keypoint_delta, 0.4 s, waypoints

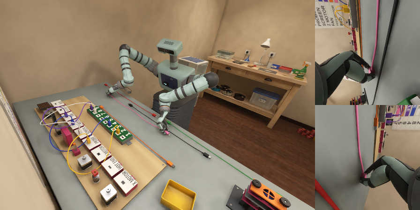R -324 552 1017, -56 71 43, -64 -4 -76, 4, tips 12 27 104, 13 50 105, 6 37 60. L 115 551 629, 50 71 -50, 67 4 74, 4, tips 12 -26 104, 14 -49 105, 6 -37 60. Base. Camera 565, 6 51 86, 99 -12 0

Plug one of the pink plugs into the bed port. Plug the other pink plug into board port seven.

R505465495497500497503500503t502514495i502486495m500500496 L490460510497500497503500503t502485495i502513495m500500497
